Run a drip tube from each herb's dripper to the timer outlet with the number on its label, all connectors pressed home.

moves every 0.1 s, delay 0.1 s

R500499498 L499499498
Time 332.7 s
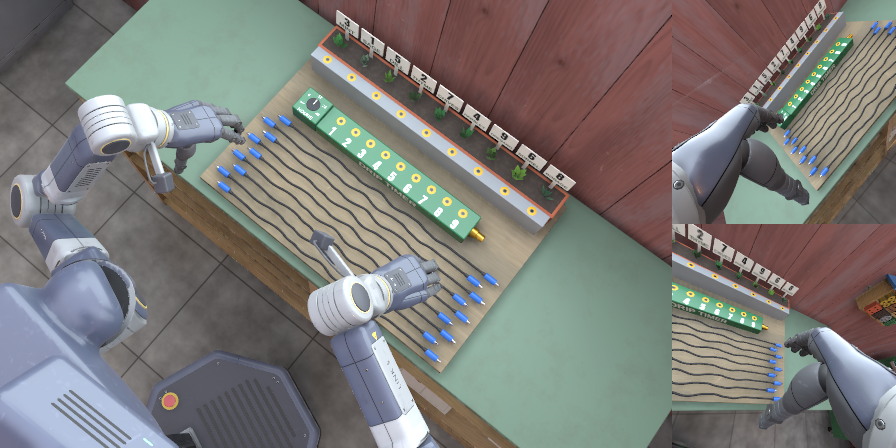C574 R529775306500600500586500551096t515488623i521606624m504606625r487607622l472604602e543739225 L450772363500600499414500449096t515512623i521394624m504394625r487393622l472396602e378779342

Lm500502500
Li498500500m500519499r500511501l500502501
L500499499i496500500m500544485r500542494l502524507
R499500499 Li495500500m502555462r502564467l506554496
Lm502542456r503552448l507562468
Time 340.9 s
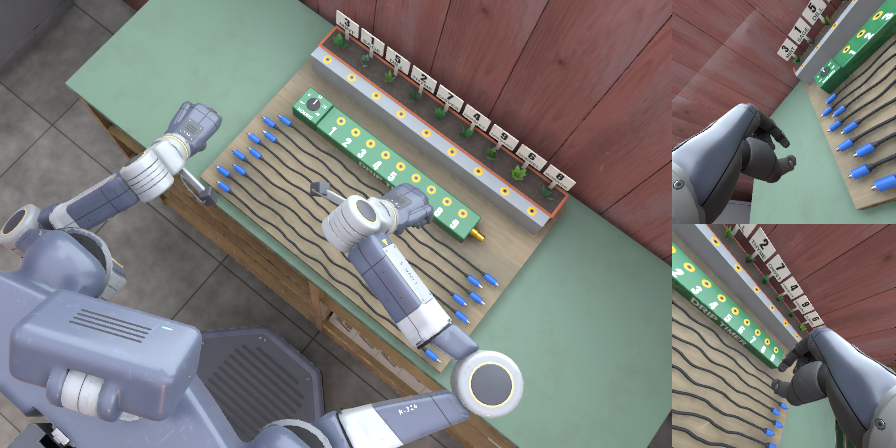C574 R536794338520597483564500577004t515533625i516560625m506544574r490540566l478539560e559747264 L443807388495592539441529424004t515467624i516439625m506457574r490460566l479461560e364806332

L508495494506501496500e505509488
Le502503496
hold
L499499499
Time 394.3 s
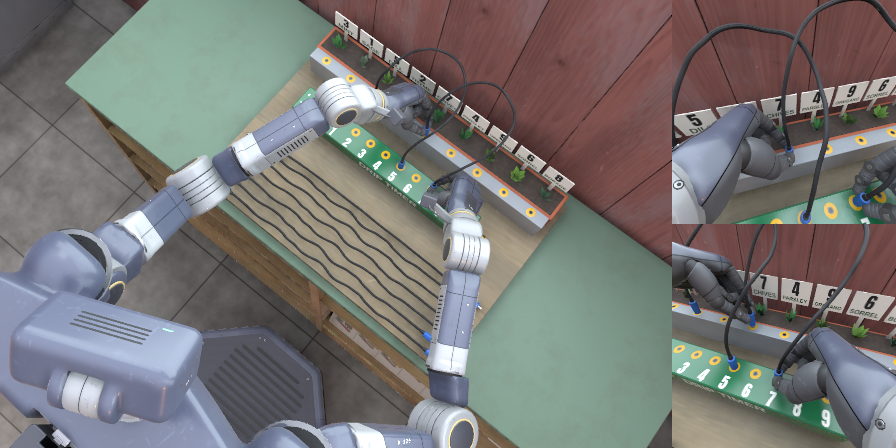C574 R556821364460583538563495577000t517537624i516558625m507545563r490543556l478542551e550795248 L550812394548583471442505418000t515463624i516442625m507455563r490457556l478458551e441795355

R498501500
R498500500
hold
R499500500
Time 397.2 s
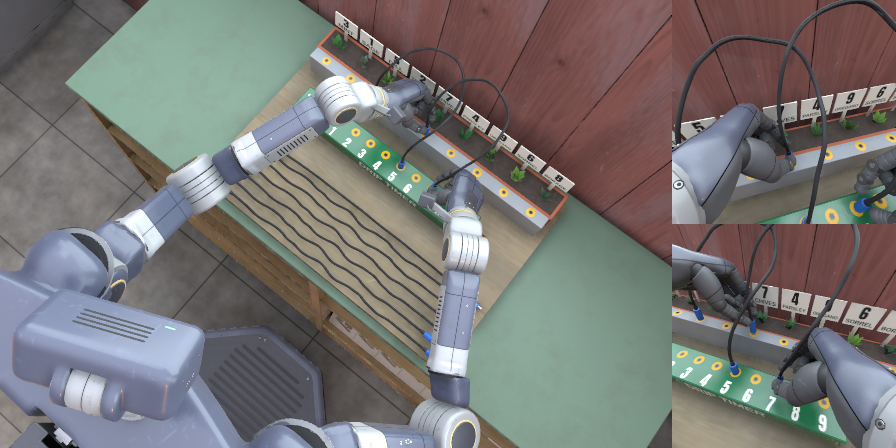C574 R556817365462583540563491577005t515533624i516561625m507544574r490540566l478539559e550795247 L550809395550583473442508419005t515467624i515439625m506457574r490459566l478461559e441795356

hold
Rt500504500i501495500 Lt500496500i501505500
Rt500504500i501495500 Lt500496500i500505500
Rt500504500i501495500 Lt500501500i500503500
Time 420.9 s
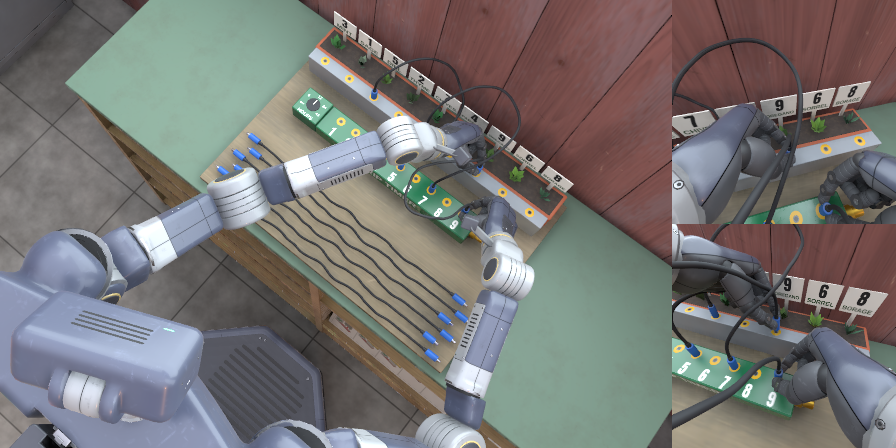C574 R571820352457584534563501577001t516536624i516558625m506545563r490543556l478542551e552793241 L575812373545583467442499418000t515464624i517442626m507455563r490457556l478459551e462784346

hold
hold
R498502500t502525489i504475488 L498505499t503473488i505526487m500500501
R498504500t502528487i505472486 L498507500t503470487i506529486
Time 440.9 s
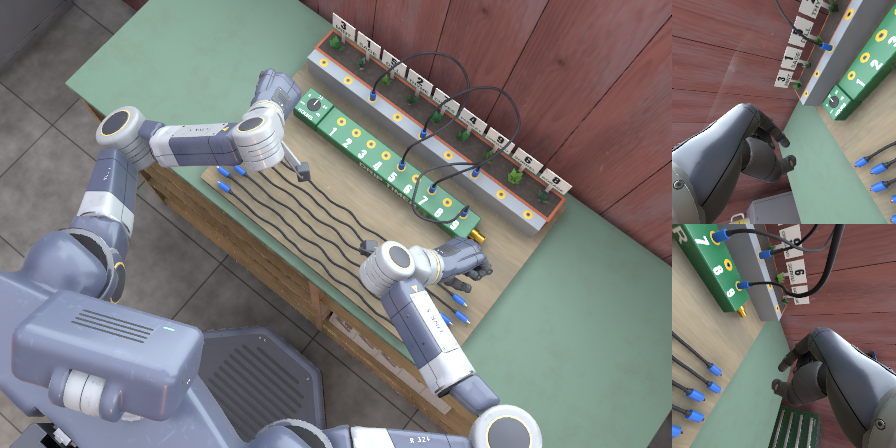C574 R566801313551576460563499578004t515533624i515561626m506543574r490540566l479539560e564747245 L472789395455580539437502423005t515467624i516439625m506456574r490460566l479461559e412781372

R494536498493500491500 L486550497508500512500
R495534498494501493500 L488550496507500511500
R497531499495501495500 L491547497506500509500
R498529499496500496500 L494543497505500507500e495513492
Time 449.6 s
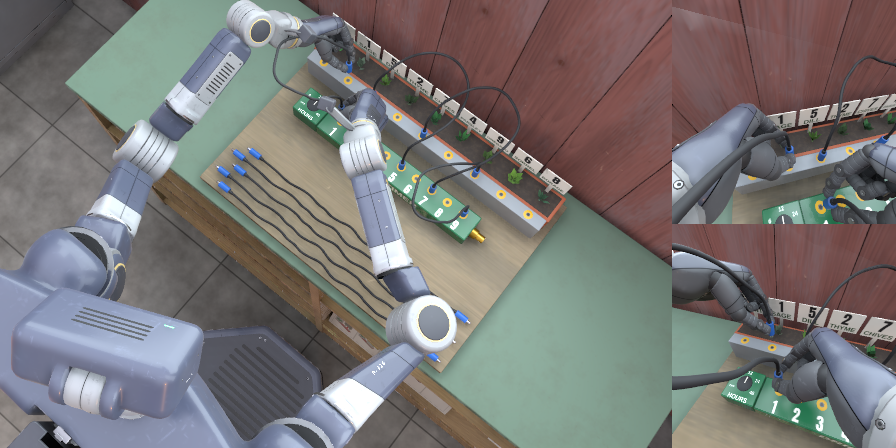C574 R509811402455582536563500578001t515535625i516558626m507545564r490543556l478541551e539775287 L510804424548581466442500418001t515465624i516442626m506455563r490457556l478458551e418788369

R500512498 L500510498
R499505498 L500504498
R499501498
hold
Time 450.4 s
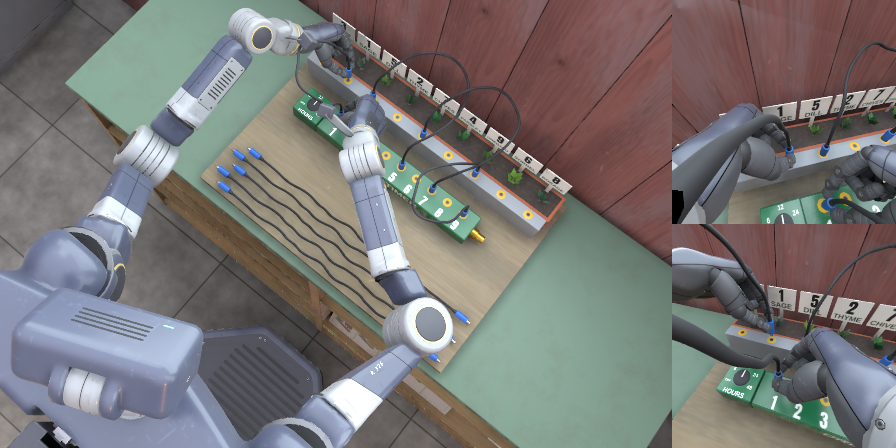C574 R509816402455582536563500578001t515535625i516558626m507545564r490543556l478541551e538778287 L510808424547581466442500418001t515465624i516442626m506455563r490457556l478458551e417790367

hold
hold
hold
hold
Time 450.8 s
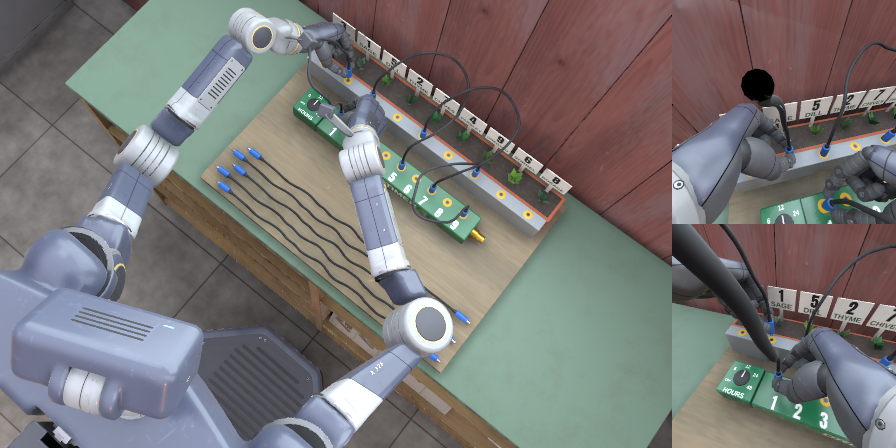C574 R509815402455582536563500578001t515535625i516558626m507545564r490543556l478541551e538778287 L510808424547581466442500418001t515465624i516442626m506455563r490457556l478458551e418790367

hold
hold
R501502499499500499500 L499502497507500500500
R501505499498500497500 L499505495512500500500
R500505498498500497500 L500506496508500500500t500492498i502509497m500501501
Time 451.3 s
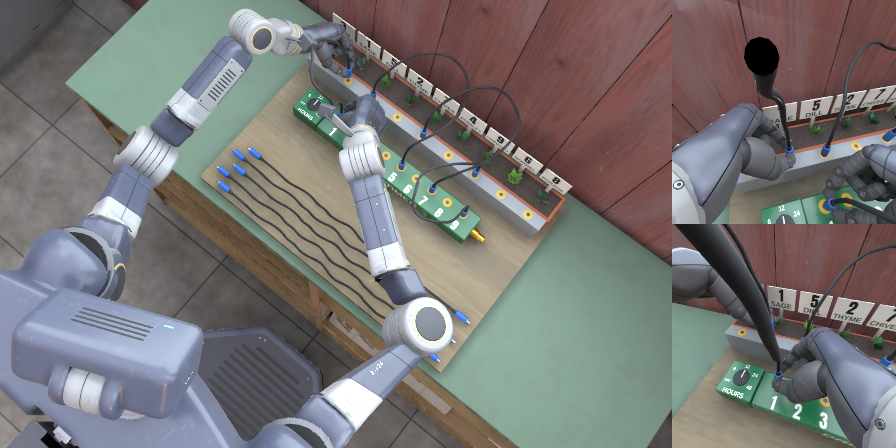C574 R509816402456582536563500578001t515535625i516558626m507545564r490543556l478541551e538778287 L510809424547583469442503418001t515465624i516442626m506455563r490457556l478458551e417792366

R501505498 L500505498
R501505499 L500505499
R500504499 L500504499
R500503498t500510497 L500503498
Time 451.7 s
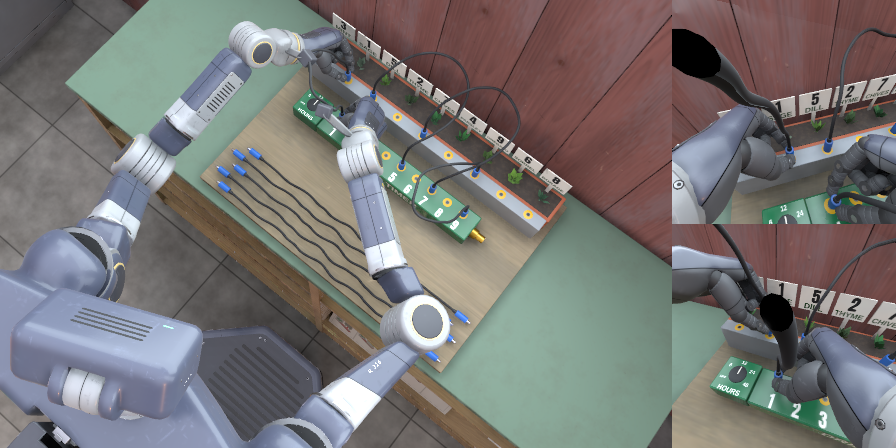C574 R510819402458584534563500578001t516535625i516558626m507545564r490543556l478541551e537778288 L510812424547585475442509419001t514465624i517442626m506456564r490457556l478458551e415795365

R501503498 L500504498t501490497
R501503499i502490497 L500503499t501489496i501510496
Rt501512496i502488496m500500499 Lt501487496i501512496m500499499
Rt501514495i502487495 Lt501486495i501514495
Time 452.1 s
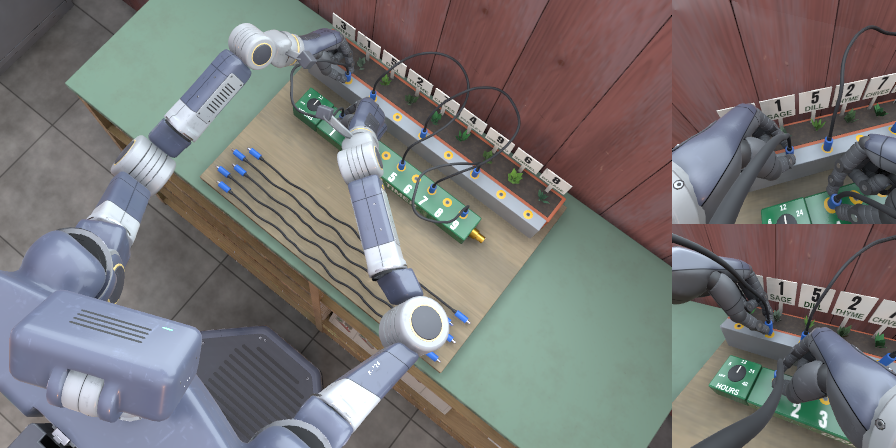C574 R510819402458584534563500578001t515535625i516558626m507545564r490543556l478541551e537778288 L510812424548584475442509419001t515465624i517442626m506456564r490457556l478458551e415795364

Rt501516495i502485495l500501500 Lt501484495i502515494
Rt501517494i503484494 Lt502483494i503517493
Rt501518494i503483494
Ri503482493
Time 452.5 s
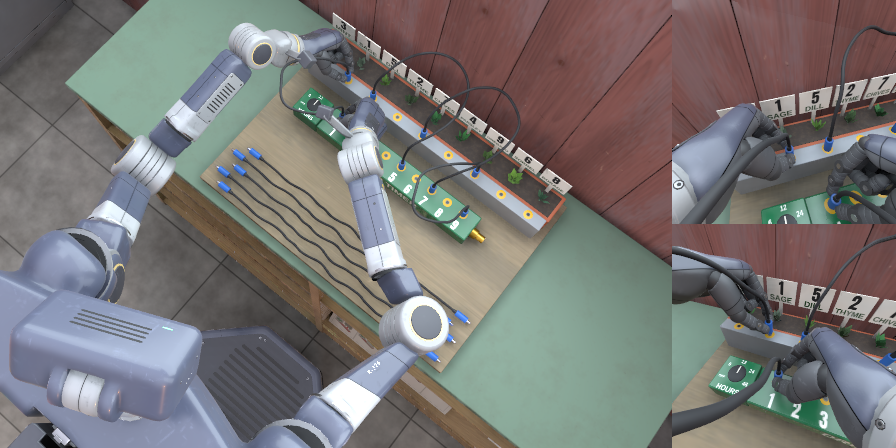C574 R510819402458584534563500578001t516536624i516558626m507545563r490543556l478542551e537778288 L510812424548584475442509419001t515464624i516443625m506455563r490457556l478458551e415795364

hold
hold
hold
hold
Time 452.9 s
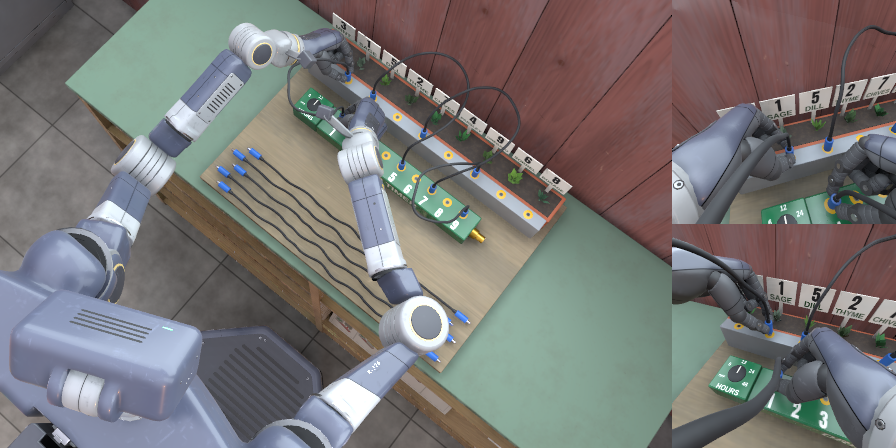C574 R510819402458584534563500578000t515536624i516557626m507545563r490543556l478542551e537778288 L510812424548584475442509419001t515464624i516443625m506455563r490457556l478458551e415795364

hold
hold
hold
R500503498 L500504499
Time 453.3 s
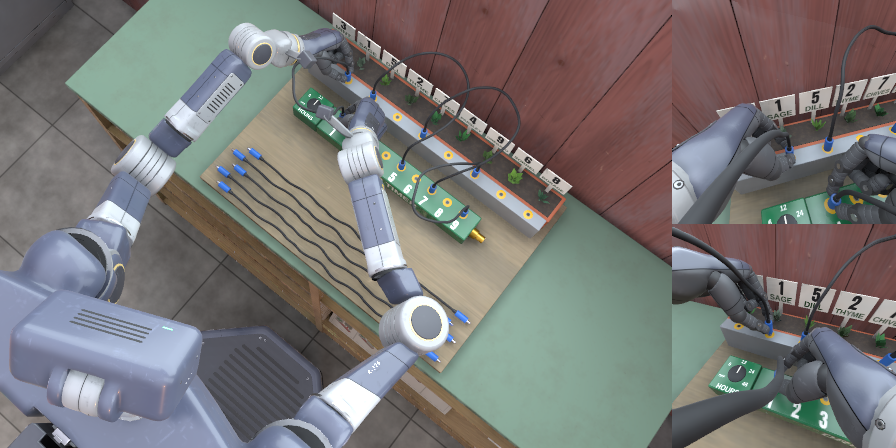C574 R510819402458584534563500578000t515536624i516557626m507545563r490543556l478542551e537778288 L510812424548584475442509419001t515464624i516443625m506455563r490457556l478458551e415795364

R500505498t502526489i505475488 L500506499t502475489i504523489
R500506499t503529487i506471486 L500507499t502471487i505527487
R501508499t503530486 L500509499
R501509499 L500510500i504528486
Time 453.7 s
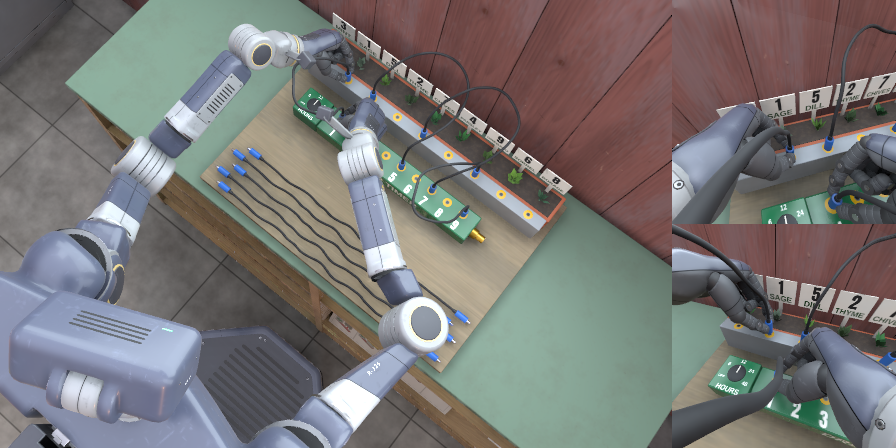C574 R510820402458584535563499578000t516536624i516557626m507545563r490543556l478542551e537779288 L510813424548584476443509419000t515464624i517443625m506455563r490457556l478458551e415795364

R501510499i506471485 L500511500
L501511499500500501500
L501510499
R499506499 L501507499
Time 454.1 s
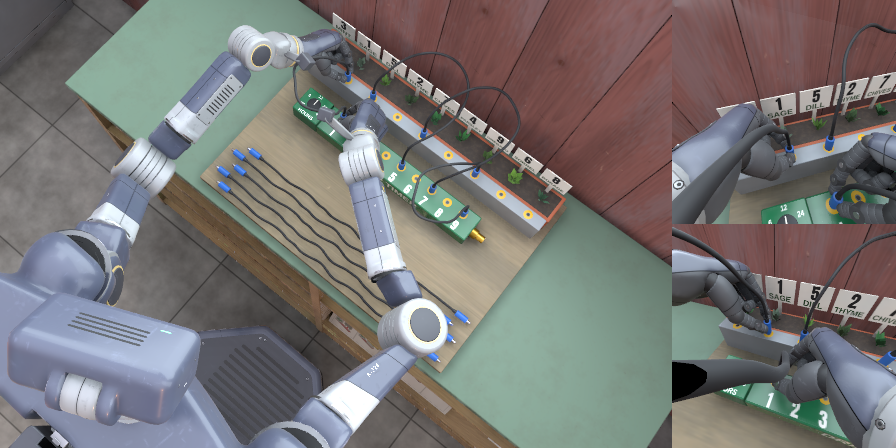C574 R510820402458584535563499578000t516537624i516558626m507545563r490543556l478542551e537779288 L510813424549584476443510419000t516463624i516443625m506455563r490457556l478458551e415796364

R498503499 L500504499
R498501500 L501502498
R498500499 L500500498
Rt501529487
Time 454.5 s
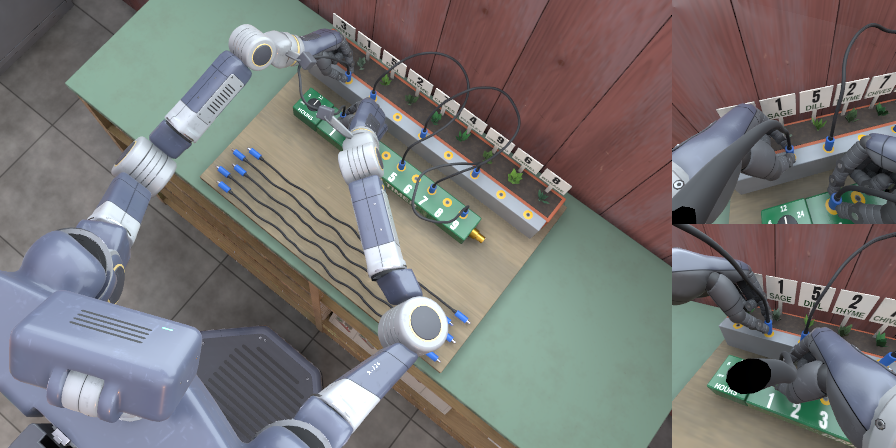C574 R510820402458584534563500578000t516537624i516557626m507545563r490543556l478542551e537779288 L510813424548584476443510419000t515464624i516443625m506455563r490457556l478458551e415796364

R499500498
hold
L500501498
Rt501522491i504477490m500500499r500501499l501500499
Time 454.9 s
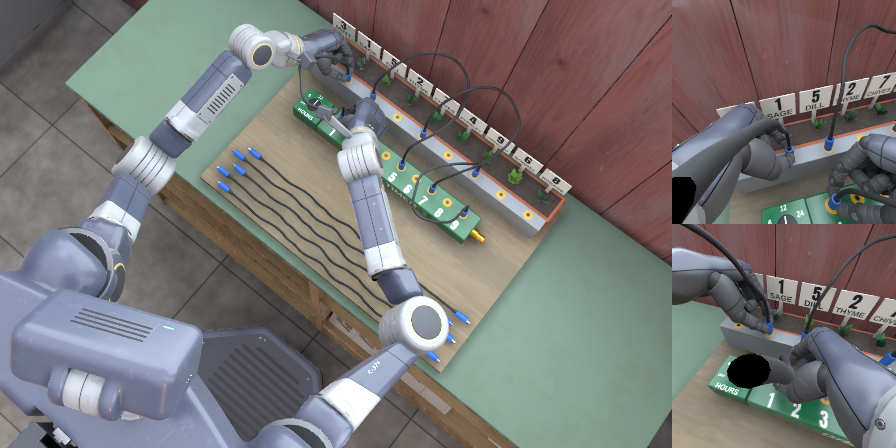C574 R510820402458584534563500578000t515537624i516557626m507545563r490543556l478542551e537779288 L510813424548584476443509419000t515464624i516443625m506455563r490457556l478458551e415796364

R500502498t501519493i504479492
R500503498t502522491i504476489
R501504498t502525489i503474487
R501506498t503528488i505471486m500500501
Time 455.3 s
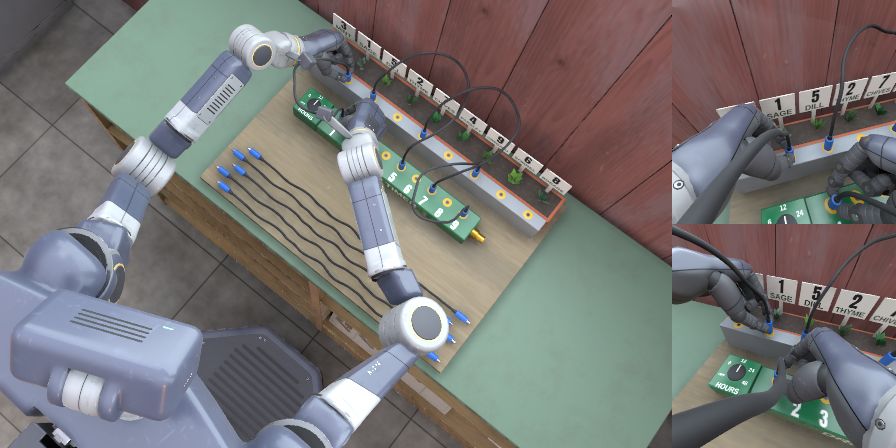C574 R510820402458584534563500578000t515537624i517558626m507545562r490544555l478542550e537779288 L510813424548584476443509419000t514464624i516443625m506455563r490457556l478458551e415796364

R501508498t503529487i505470485
R500509498e499500501
R500509498
hold
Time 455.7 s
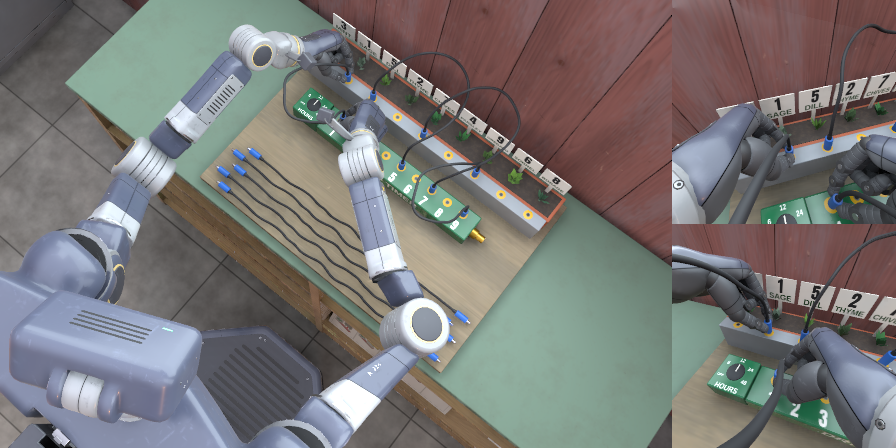C574 R510820402458584535563499578000t515536624i516557626m507545563r490544555l478542550e537779287 L510813424548584476443509419000t514464624i516443625m506455563r490457556l478458551e415796364

R500506499
R499503500
R499501500
R499500499
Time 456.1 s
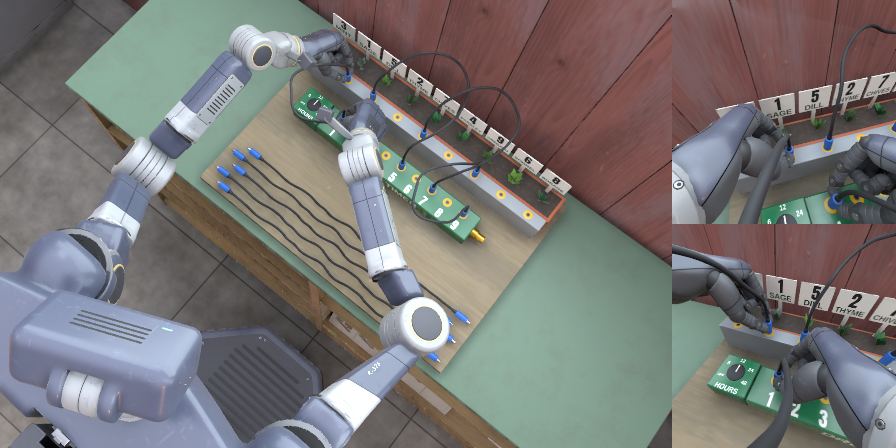C574 R510820402458584535563499578000t514536624i516557626m507545563r490544555l478542550e537779287 L510813424548584476442509419000t514464624i516443625m506455563r490457556l478458551e415796364

R499500499
hold
hold
Lt504472487i505527487
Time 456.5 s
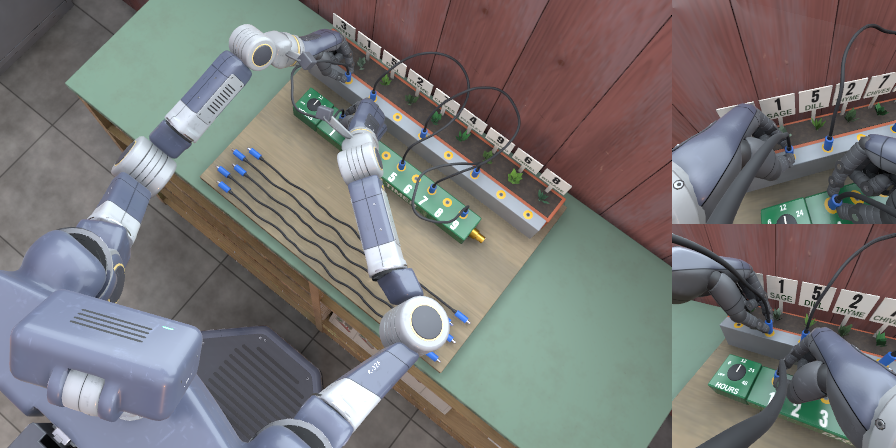C574 R510820402458584534563500578000t514536624i516557626m507545563r490544555l478542550e537778288 L510813424548584476442509419000t514464624i516443625m506455563r490457556l478458551e415796364

hold
hold
hold
R500500499t505529487i506471485
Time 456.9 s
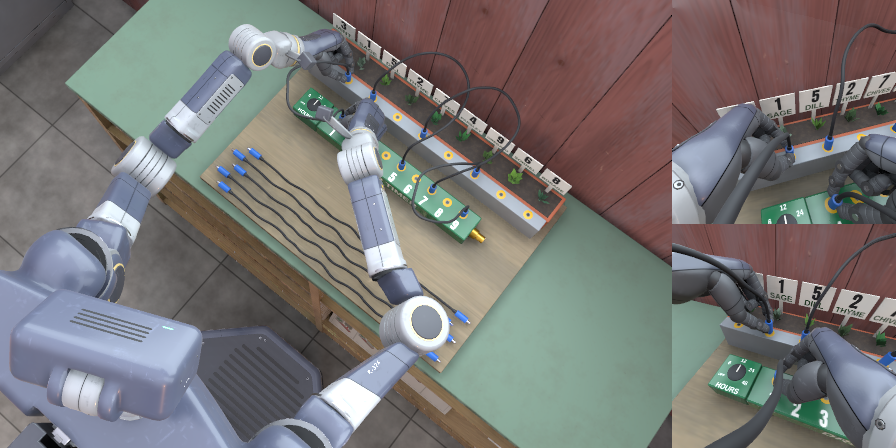C574 R510820402458584534563500578000t514536624i516557626m507545563r490544555l478542550e537778288 L510813424548584476442509419000t515463624i517443625m506455563r490457556l478458551e415796364

hold
R500501499
R500503499
R500504498
R501506498
R501508498
R501509498
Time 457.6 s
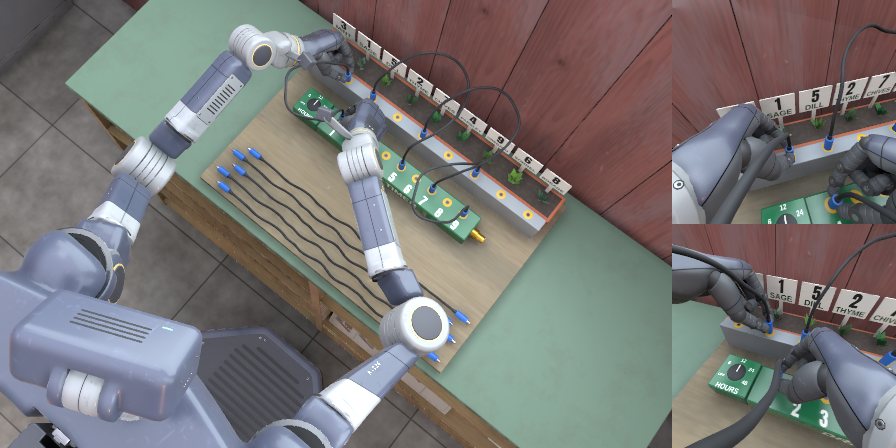C574 R510820402458584535563499578000t515536624i516557626m507545563r490544555l478542550e537779287 L510813424548584476443509419000t515463624i517442626m506455563r490457556l478458551e415796364

R501510498
hold
R499507499
R499504499
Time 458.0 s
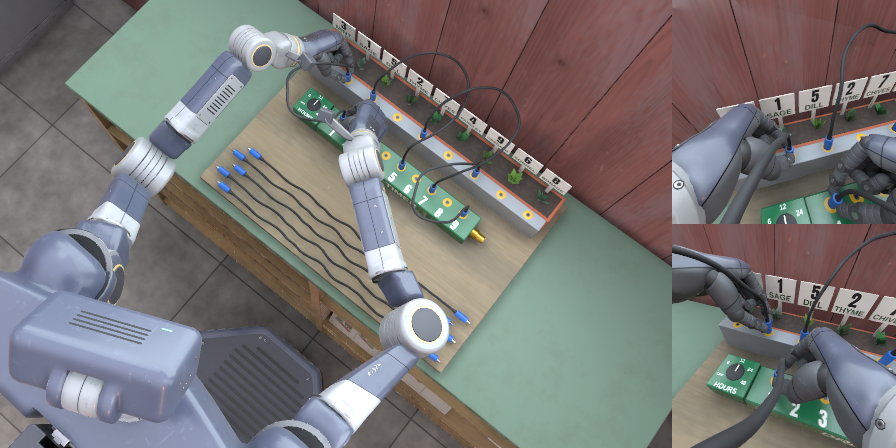C574 R510821402458584535563499578000t516536624i516557625m507545563r490544555l478542550e537779287 L510813424548584476443509419000t515463624i517442626m506455563r490457556l478458551e415796364

R498502499
R498500500
hold
R499500499
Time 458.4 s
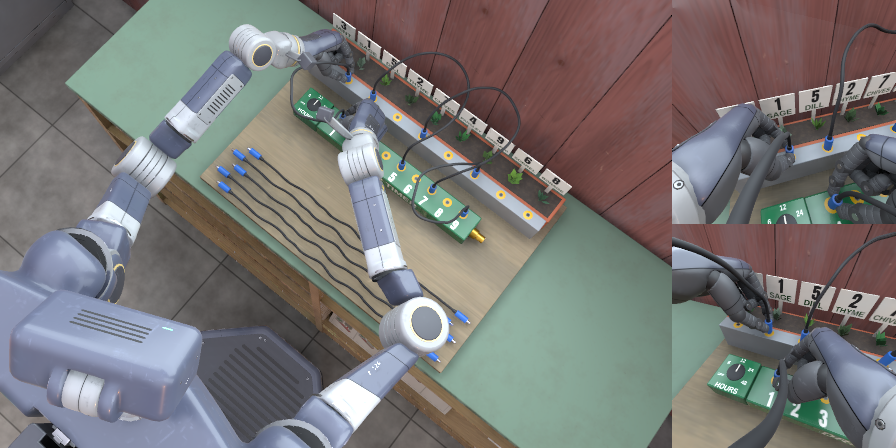C574 R510820402458584534563500578000t515536624i516557625m507545563r490544555l478542550e537779288 L510813424548584476442509419000t515463624i517443625m506455563r490457556l478458551e415796364

hold
hold
Lt505472487
hold
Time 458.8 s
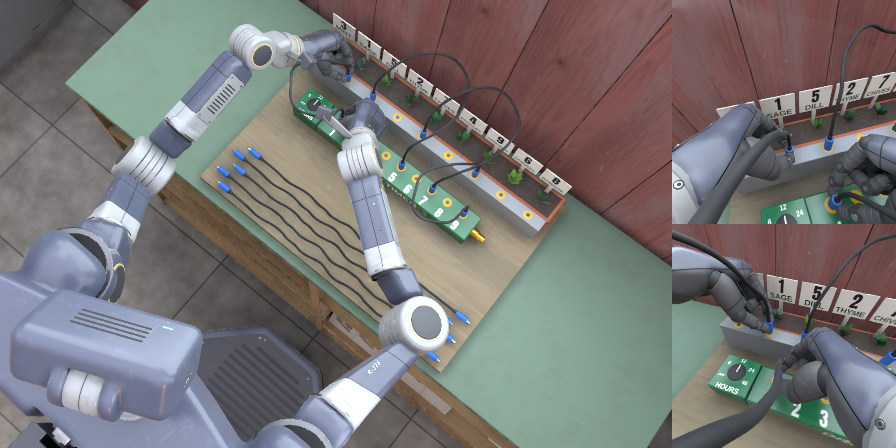C574 R510820402458584534563500578000t515536624i516557625m507545563r490544555l478542550e537779288 L510813424548584476442509419000t515463624i517442626m506455563r490457556l478458551e415796364

hold
hold
hold
L500499499
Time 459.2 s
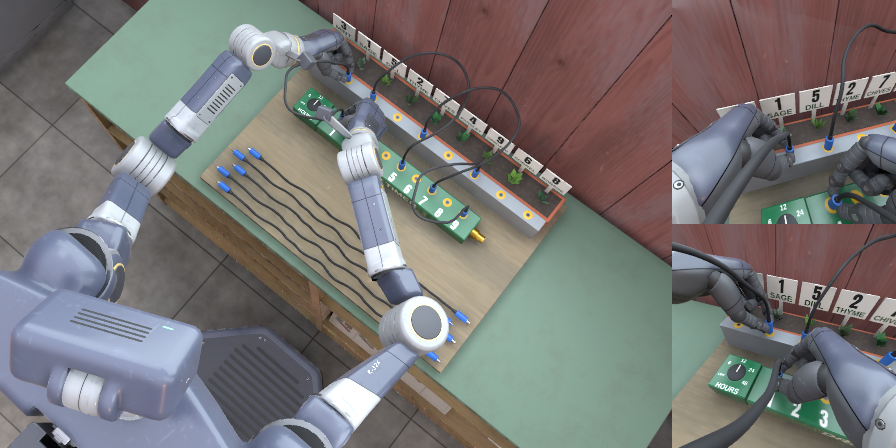C574 R510820402458584534563500578000t515536624i516557625m507545563r490544555l478542550e537779288 L510813424548584476442509419000t515463624i517443626m506455563r490457556l478458551e415796364

hold
hold
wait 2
Rt502516494i503485494 Lt502485495i502515495
Rt501500500i500499500 Lt500499500i500501500
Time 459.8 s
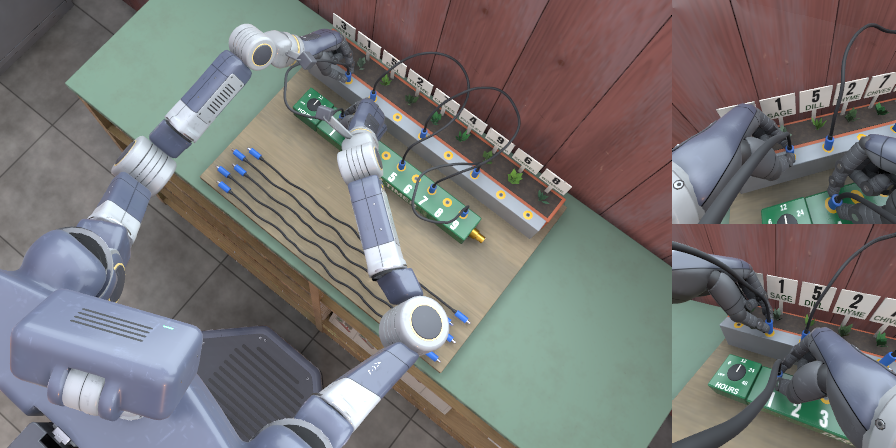C574 R510820402458584534563500578000t515536624i516557626m507545563r490544555l478542550e537779288 L510813424548585476442509419000t515463624i517442626m506455563r490457556l478458551e415796364

Rt500498500i500501500 Lt500502500i500499500
Rt500497500i499502500 Lt500503500i500498500
Rt500497500i500503500 Li500498499
Ri499502500
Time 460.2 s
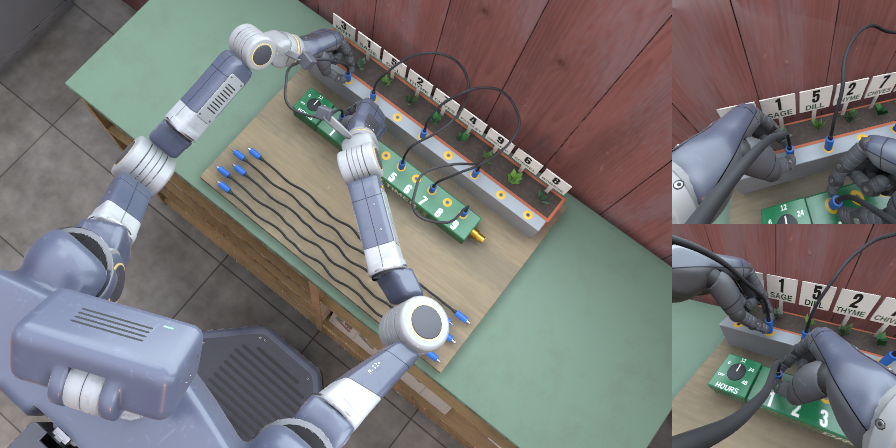C574 R510820402458584534563500578004t515533624i516559626m507545563r490544555l478542550e537779288 L510813424548585476442509419004t515466624i517440626m506455563r490457556l478458551e415796364

hold
L500499498
R499495498502500499500m500499502r500499501l500499501 L500495498
R497488498506500496500m500501504r500496503l500499503 L501489497m500500502r500501502l500501501
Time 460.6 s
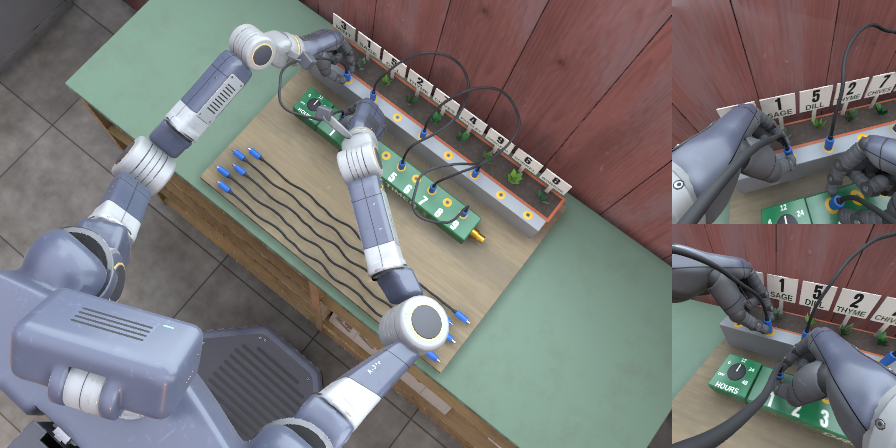C574 R510820402458584534563500578006t515531625i515561626m507545563r490544555l478542550e537779288 L510813424548584476442509419005t515467624i517439625m506455563r490457556l478458551e415796364

R497487498507500495500t500501500m500500505r500498504l501498506 L502488497499500500500i499500500m500502506r500503503l501502505
Rm500497505r500498507l500499504 L501493498t500501500m500501504r500502506l500501503
Rm499498505r500500506 Lm500501507l501502505
Rm499500505l501498503 Lr500500503l500501504
